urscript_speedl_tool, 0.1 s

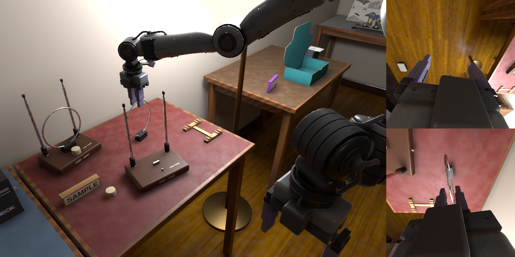R -215 526 948, 0 100 0, -87 0 49, 24. L 169 418 275, 0 100 0, -65 0 76, 94. Base. Camera 698, 0 56 83, 100 0 0

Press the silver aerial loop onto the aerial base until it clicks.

speedl(in_tool([0.000, -0.001, 0.004, 0.00, 0.00, 0.00]), a=5) # right
rq_move(255) # right
speedl(in_tool([0.000, 0.000, 0.000, 0.00, 0.00, 0.00]), a=5) # left
rq_move(0) # left
set_base([0.000, 0.000, 0.00])
